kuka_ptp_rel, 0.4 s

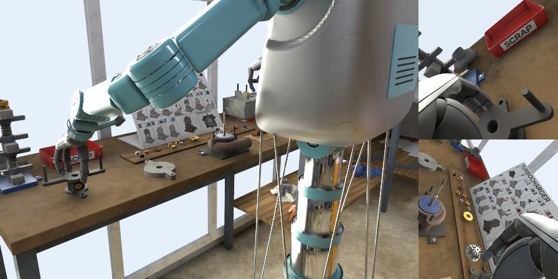R joints 19 46 -20 122 57 -76 -5, 405 -215 202, 0 0 -100, 71 70 0, 11, tips 15 29 124, 15 65 125, 6 44 75. L joints -2 59 -12 86 41 -40 28, 419 521 55, -1 0 -100, -96 -26 1, 49, tips 15 -15 125, 24 -79 125, 5 -79 125. Torso joints 456. Base. Camera -413 838 406, 69 -66 -30, -69 -72 0

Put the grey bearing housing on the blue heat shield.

R: PTP_REL {A1 0.08, A2 -0.07, A3 -0.07, A4 -0.04, A5 -0.06, A6 -0.04, A7 0.02}
R: GRIP(11.1)
L: PTP_REL {A1 -2.53, A2 4.63, A3 -0.38, A4 16.65, A5 1.56, A6 -4.54, A7 -0.89}
L: GRIP(33.7)
